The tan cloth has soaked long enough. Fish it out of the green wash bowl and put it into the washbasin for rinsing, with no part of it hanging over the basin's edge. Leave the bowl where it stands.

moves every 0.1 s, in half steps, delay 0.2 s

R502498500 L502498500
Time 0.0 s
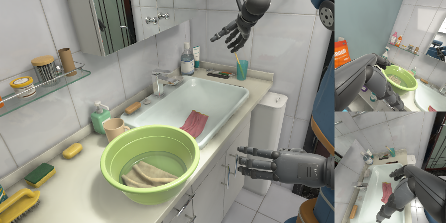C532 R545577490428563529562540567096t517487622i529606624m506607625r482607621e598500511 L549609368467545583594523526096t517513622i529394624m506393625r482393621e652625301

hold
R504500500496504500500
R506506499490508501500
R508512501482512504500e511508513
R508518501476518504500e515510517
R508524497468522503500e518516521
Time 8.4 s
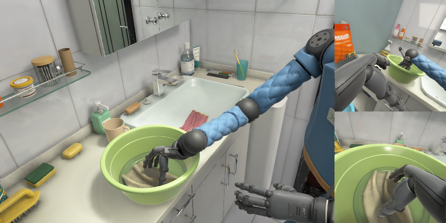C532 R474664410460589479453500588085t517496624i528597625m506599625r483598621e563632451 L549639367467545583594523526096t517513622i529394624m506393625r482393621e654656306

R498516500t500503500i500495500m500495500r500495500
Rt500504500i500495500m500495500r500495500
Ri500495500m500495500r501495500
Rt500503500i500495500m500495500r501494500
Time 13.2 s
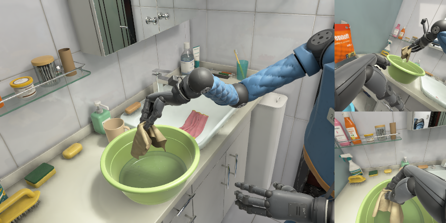C532 R472610414445572458441501581000t516535624i524550625m506550625r486562620e555620463 L549639367467545583594523526096t517513622i529394624m506393625r482393621e654656306

R502468504r500498500
R502488502498498502500r500498500
R502496500r500498499
Rr500498499
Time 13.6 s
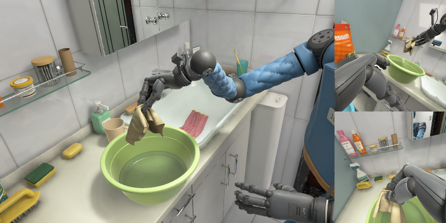C532 R472597415442567454438501579000t516535624i524550625m506550625r486559620e554616464 L549639367467545583594523526096t517513622i529394624m506393625r482393621e654656306

hold
Rr500499500
hold
hold
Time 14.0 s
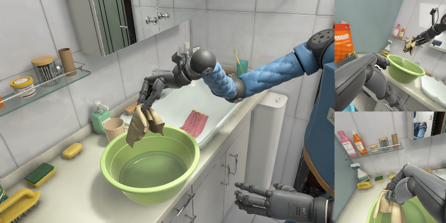C532 R472597415442566453438501578000t516535624i524550625m506550625r486557619e554617464 L549639367467545583594523526096t517513622i529394624m506393625r482393621e654656306

hold
Rr500499500
hold
hold
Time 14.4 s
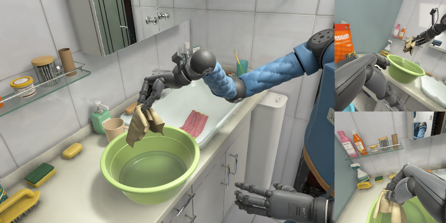C532 R472597415442566453438501578000t516535624i524550625m506550625r487557619e554617464 L549639367467545583594523526096t517513622i529394624m506393625r482393621e654656306

Rr500499500
hold
hold
hold
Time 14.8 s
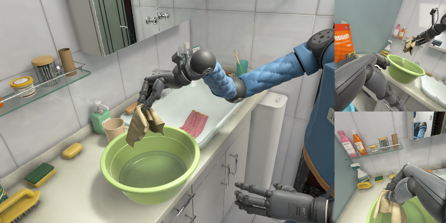C532 R472597415442566453438501578000t516535624i524550625m506550625r487556619e554617464 L549639367467545583594523526096t517513622i529394624m506393625r482393621e654656306

Rr500499500
hold
hold
Rr500499500
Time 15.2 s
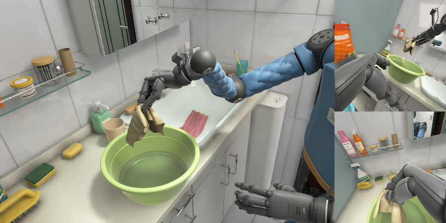C532 R472597415442566453438501578000t516535624i524550625m506550625r487555619e554617464 L549639367467545583594523526096t517513622i529394624m506393625r482393621e654656306

hold
hold
Rr500499500
hold
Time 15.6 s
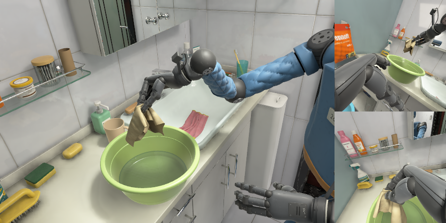C532 R472597415442566453438501578000t516535624i524550625m506550625r487554619e554617464 L549639367467545583594523526096t517513622i529394624m506393625r482393621e654656306

hold
Rr500499500
hold
hold
